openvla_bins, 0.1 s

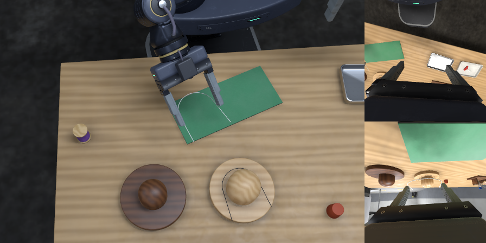R 36 -24 842, 40 87 28, 86 -46 21, 83. L 345 -221 790, -1 38 92, 97 -21 10, 110. Camera 1716, 1 -38 -92

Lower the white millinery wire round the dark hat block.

119 142 122 128 128 128 189 128 128 128 128 128 128 255
